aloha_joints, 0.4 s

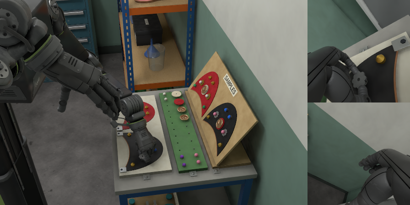R joints 37 122 -8 118 116 -70 20, 366 -390 545, 0 0 -100, 100 0 0, 81, tips 13 -10 103, 18 89 104, 3 90 105, -11 90 102, -24 88 86. L joints 17 22 -52 96 32 -52 -8, 413 4 6, 0 0 -100, -55 83 0, 12, tips 14 -22 91, 15 -55 92, 5 -37 54, -9 -35 49, -18 -34 44. Torso joints 904. Base. Camera 517 -872 923, -5 80 -60, 100 5 -2
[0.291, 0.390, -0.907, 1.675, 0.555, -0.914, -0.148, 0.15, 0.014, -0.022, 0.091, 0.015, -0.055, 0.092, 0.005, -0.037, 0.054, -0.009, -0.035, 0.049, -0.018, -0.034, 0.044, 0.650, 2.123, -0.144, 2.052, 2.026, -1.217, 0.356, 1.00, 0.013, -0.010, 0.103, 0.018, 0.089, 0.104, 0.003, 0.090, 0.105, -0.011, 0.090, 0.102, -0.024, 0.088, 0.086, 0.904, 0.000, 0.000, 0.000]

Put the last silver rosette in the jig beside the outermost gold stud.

[0.291, 0.391, -0.912, 1.664, 0.563, -0.904, -0.161, 0.00, 0.014, -0.025, 0.089, 0.015, -0.049, 0.090, 0.005, -0.037, 0.054, -0.009, -0.035, 0.049, -0.018, -0.034, 0.044, 0.649, 2.123, -0.143, 2.052, 2.026, -1.216, 0.356, 1.00, 0.013, -0.010, 0.103, 0.018, 0.089, 0.104, 0.003, 0.090, 0.105, -0.011, 0.090, 0.102, -0.024, 0.088, 0.086, 0.904, 0.000, 0.000, 0.000]
